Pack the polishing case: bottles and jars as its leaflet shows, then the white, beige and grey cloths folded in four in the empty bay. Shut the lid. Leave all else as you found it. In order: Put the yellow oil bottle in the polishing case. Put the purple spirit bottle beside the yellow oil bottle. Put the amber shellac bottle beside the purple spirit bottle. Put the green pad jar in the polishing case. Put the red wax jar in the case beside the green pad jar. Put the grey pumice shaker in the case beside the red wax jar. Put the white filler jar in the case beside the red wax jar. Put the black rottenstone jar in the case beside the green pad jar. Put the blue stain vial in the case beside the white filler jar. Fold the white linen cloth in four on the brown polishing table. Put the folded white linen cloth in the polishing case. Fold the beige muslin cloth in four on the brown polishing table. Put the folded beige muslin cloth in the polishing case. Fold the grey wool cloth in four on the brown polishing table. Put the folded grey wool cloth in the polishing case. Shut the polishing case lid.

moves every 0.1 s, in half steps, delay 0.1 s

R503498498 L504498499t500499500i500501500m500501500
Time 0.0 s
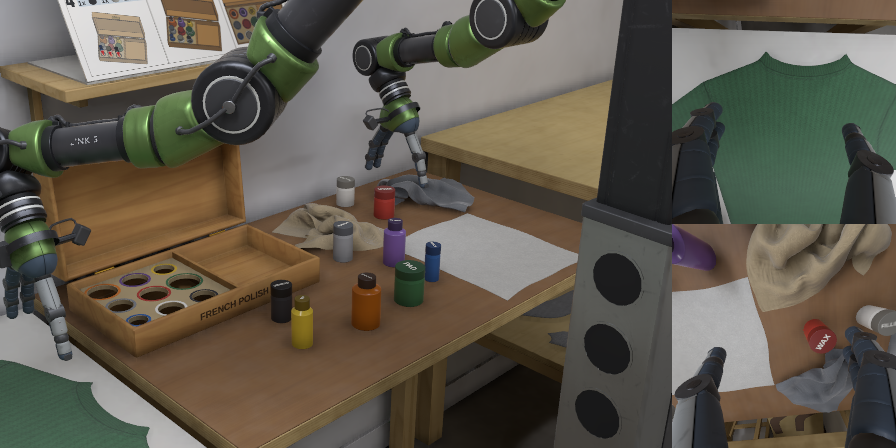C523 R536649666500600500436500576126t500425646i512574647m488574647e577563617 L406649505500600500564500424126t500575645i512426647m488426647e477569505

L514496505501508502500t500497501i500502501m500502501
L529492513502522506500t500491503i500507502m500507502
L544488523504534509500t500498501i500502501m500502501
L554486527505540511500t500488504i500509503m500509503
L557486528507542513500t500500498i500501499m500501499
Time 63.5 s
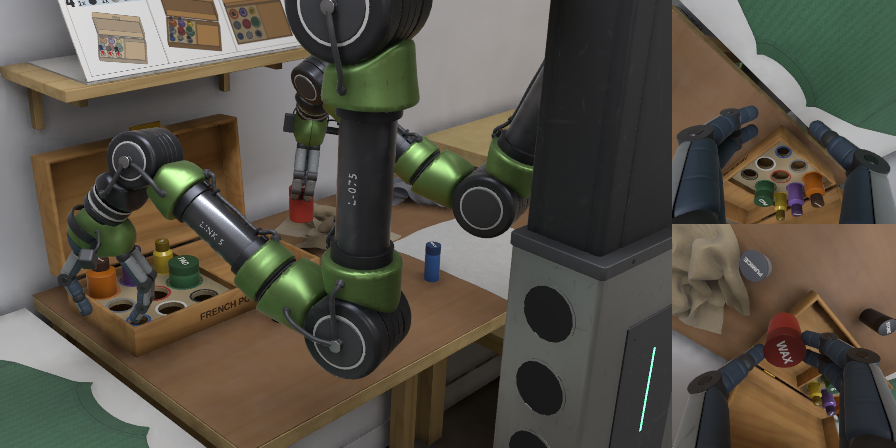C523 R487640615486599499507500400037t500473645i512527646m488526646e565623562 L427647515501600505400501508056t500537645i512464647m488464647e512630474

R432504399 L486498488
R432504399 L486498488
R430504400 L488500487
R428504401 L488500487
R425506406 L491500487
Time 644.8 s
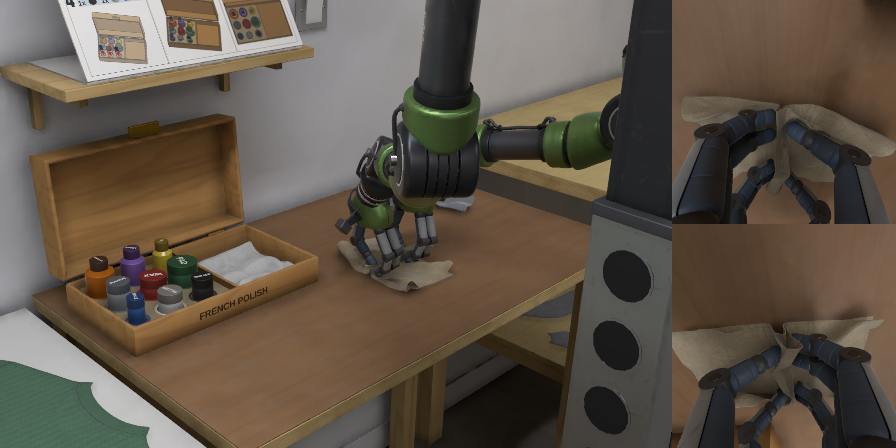C523 R539676625493599488566496425005t500491638i512513642m488513642e621593570 L524676612513599505435505576008t500511639i512485642m488485643e536592514

R497498503t500483506i500513504m500513504 L496500502t500516505i500489503m500488503
R497500503t500486504i500512503m500511503 L496502502t500513504i500489503
Ri500511502 Li500489503
R500502500t500495501i500509501 Lt500507502i500491503
Rt500496501i500507501
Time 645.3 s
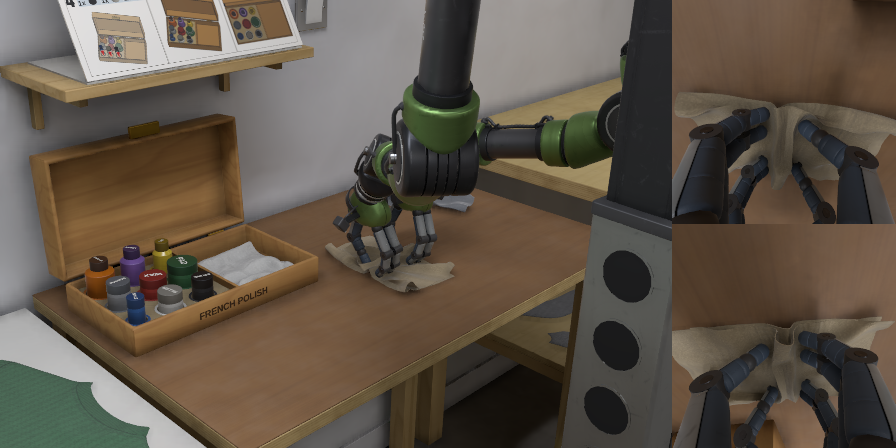C523 R538676626493599488566496425034t500474645i512525646m488526647e620593570 L523676613513599505436504576033t500525645i512475646m488474646e536591515

Rt500496501 Lt500506501i500494501
Rt500496501i500503501 Li500494501
Ri500502501
Ri500501501 Lt500504501
Rt500497501i500500501
R501502499496500496500 Li500497501
R499500501490498490500i500500501
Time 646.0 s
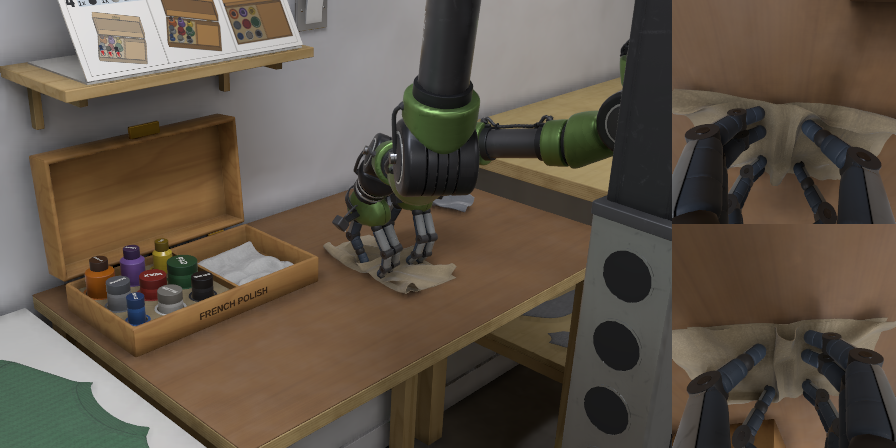C523 R538676626492599488566496425040t500471646i512530647m488526647e620593571 L523675613513599505436504576039t500528645i512471647m488473646e536591516

R495500506488498489500i500499500 Li500498501
R490500510i500498500
R488502513i500498499 Li500499501
R489502514497500497500i500498499
R489502514
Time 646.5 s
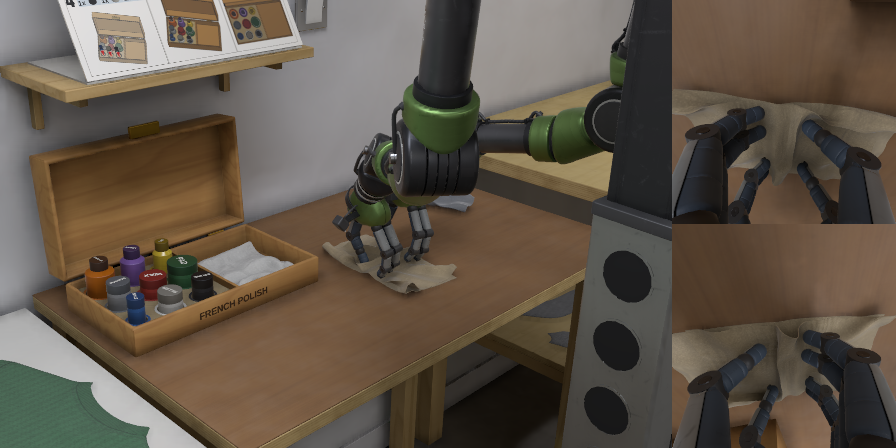C523 R536675627497599483566489426039t500472646i512529647m488526647e615593574 L523675613513599505436504576040t500529645i512471647m488473646e536591516

R489502514 Lt500503501i500500501
R488502513
R488502513
R489500512 L501506499t500497499i500503499m500502500
R493494507 L500506500t500488497i500510498m500507499
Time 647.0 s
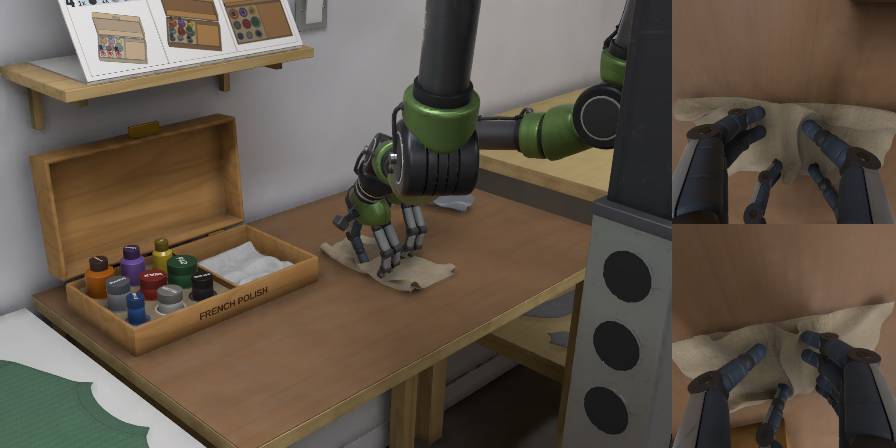C523 R534675631498598482566488426038t500472646i512527647m488526647e612592577 L523675613513599505436504576040t500529646i512471647m488473646e536591516

R497486503t500497500 L499506501t500479493i500517495m500515496
R500480500 L497506500t500471487i500523492m500522492
R504478496501500501500t500497500i500504500m500505500 L497502500t500477489i500520493m500520493
R507480493503500503500t500498500 L499498501t500490497i500511498m500510498
R510482490506500505500t500496500i500507500m500507500 L497498503t500498502i500504501m500504501
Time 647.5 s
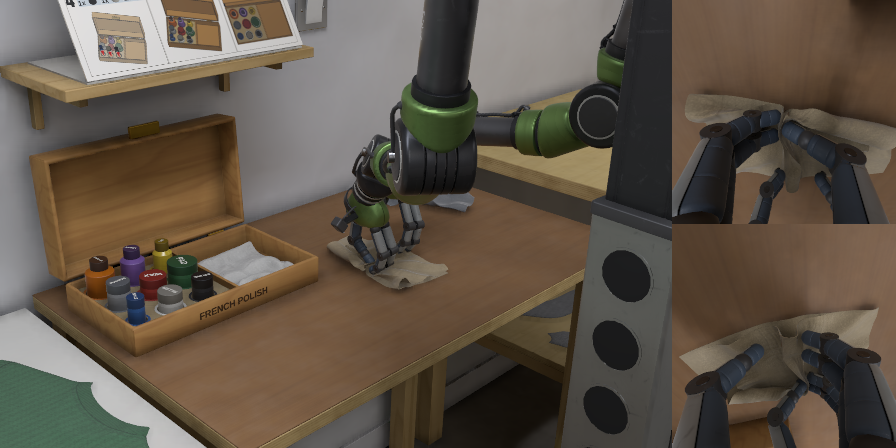C523 R533673632498598482566488426042t500469646i512528647m488527647e612592577 L522677614513599505435505576000t500506638i512489642m488489642e536591516

R512486487506502505500 L497498503t500503504i500500502m500500502
R512488487506502505500t500494500i500507500m500507500 L496500504t500504504i500499502m500498502
R511490488506502505500 L496500504t500503502i500500501m500499501
R510492490506500505500 L496500504t500499500i500502500m500502500
L496500504t500496499i500503500m500503499
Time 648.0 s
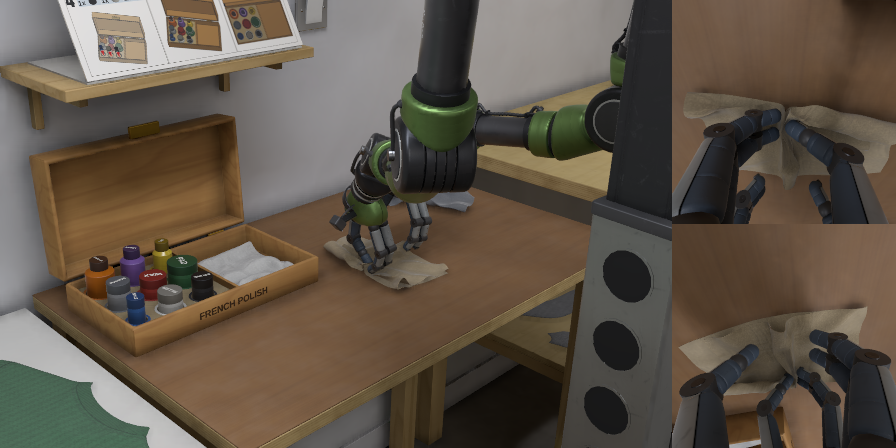C523 R535670630494599486566494425057t500462646i512537647m488536647e617593573 L522676615513599505435505576005t500510643i512489644m488488645e536591517

Lt500492497i500507498m500507498
L497500503t500491496i500508498m500508497
Lt500492497i500507498m500507498
Lt500496499i500504499m500503499
Lt500495499i500505499m500504499
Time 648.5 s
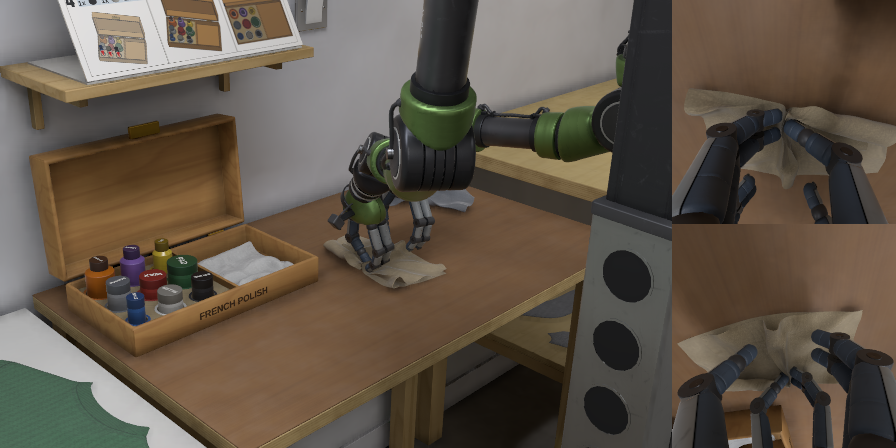C523 R536669629492599488566496425060t500461646i512538647m488538647e619593572 L521676616513599505436505576001t500508642i512490645m488490645e535591519

L500500497t500489495i500509497m500509497
Lt500485492i500513495m500513495
L500500497t500479488i500518492m500518492
Lt500478487i500519491m500519491
Lt500477486i500519491
Lt500482490i500515493m500516493
L501496499t500488494i500511496m500511495
L501492499t500492497i500507498m500507497
L501486499
L501480499i500508497m500508497
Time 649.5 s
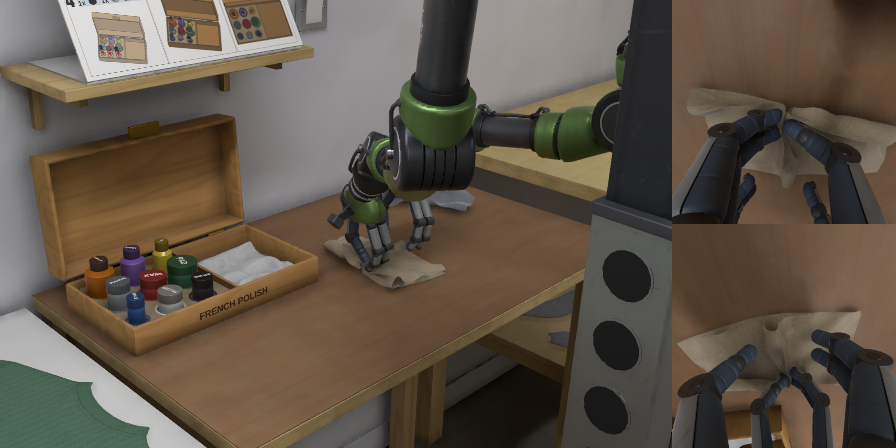C523 R536669629492599488566496425060t500461646i512538647m488538647e619593572 L521675616513599505435505576001t500508643i512490645m488490645e535591518

L501478499t500491496
L501480499
L500486500
L500490500
hold
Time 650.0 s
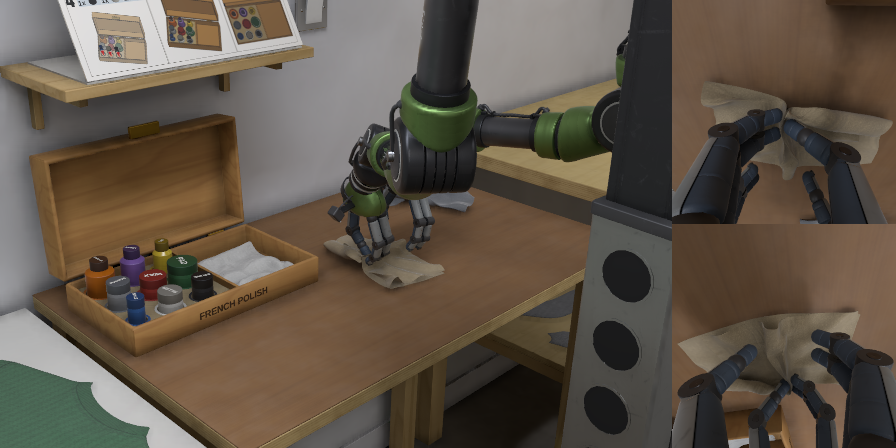C523 R536669629492599488566496425060t500461646i512538647m488538647e619593572 L521672616513599505436504576001t500508643i512490645m488491645e536591517

hold
hold
L500506497
L500512497
L500518497
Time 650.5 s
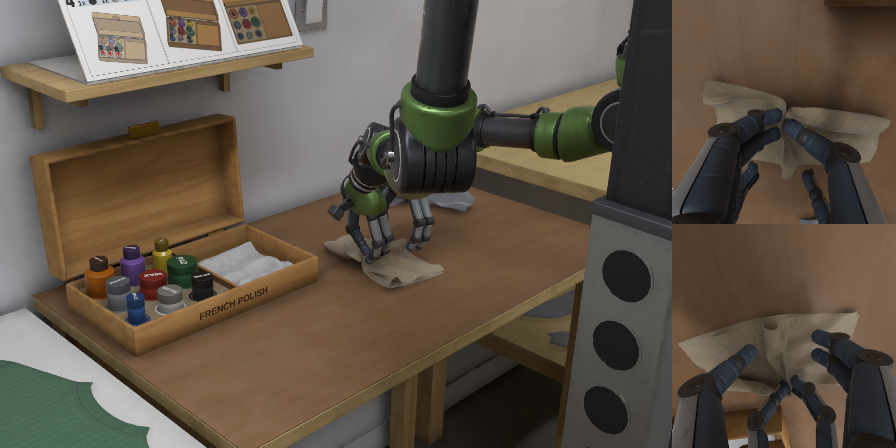C523 R536669629492599488566496425060t500461646i512538647m488538647e619593572 L521672616513599505436504576001t500508643i512490645m488491645e536591517

L501518499t500492497m500507498
L499512501501500501500t500495498i500506498m500505498
L499506501i500505498m500504498
L497500503t500498499i500503499m500502499
L497498503501500501500t500504501i500497500m500497500
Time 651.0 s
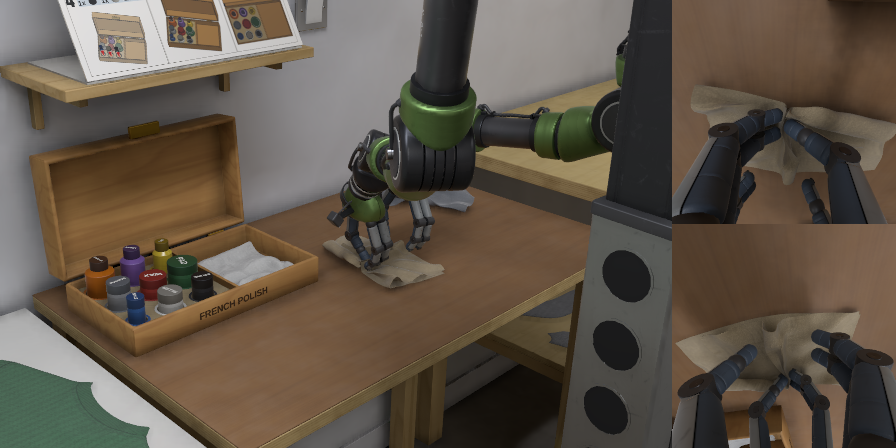C523 R536669629492599488566496425060t500461646i512538647m488538647e619593572 L520675616512599505436504576001t500509643i512490645m488490645e535591518

L496498504t500509502i500493501m500494501
L496498504501500501500m500493501
L496498504501498501500t500509501i500492501m500492501
L497498503503498503500t500505500i500495500m500495500
L497498503t500506500i500494500m500494500
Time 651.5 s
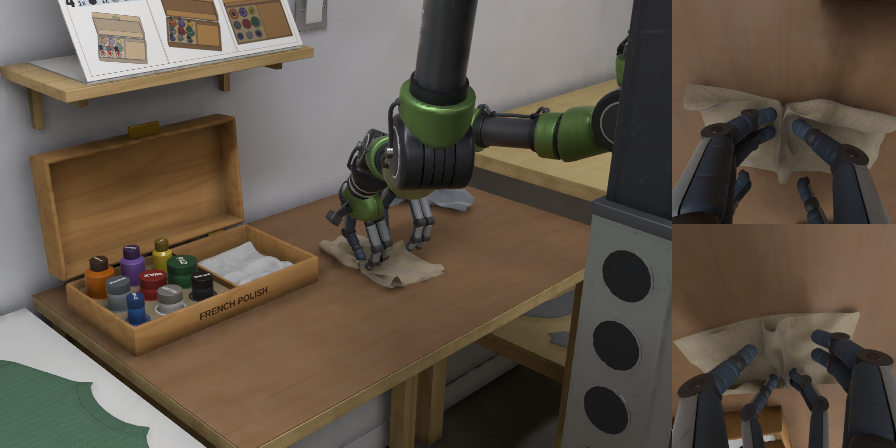C523 R536669629492599488566496425060t500461646i512538647m488538647e619593572 L519675617512599506435503576019t500519645i512483646m488482646e535591519

L497496503
L497496503501500501500t500505500i500494500m500494500
L496496504t500504500
L496496504501500501500t500505500i500495500m500495500
L497496506t500504500i500496500m500496500
